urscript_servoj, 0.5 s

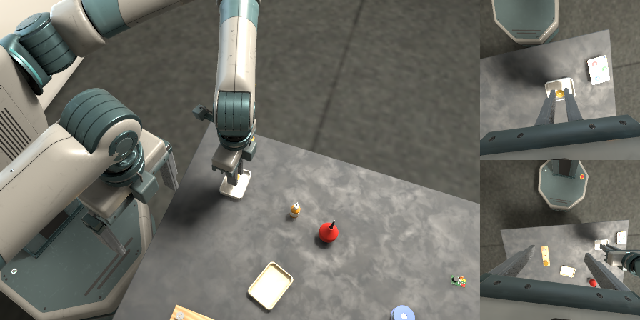R joints 120 10 -88 89 -60 97 -98, 520 46 289, 0 0 -100, 0 100 0, 128. L joints 117 51 -121 117 101 -75 68, 534 294 50, 0 0 -100, -16 99 0, 21. Torso joints 559. Camera 802 -94 946, -27 42 -87, 84 55 0
servoj([2.0979, 0.1697, -1.5330, 1.5517, -1.0517, 1.6987, -1.7156]) # right
rq_move(0) # right
servoj([2.0459, 0.8948, -2.1069, 2.0338, 1.7652, -1.3118, 1.1913]) # left
rq_move(213) # left
set_torso([0.559])

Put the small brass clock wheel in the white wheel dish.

servoj([1.9864, 0.8953, -2.1213, 2.0401, 1.7029, -1.2662, 1.2109]) # left
rq_move(220) # left
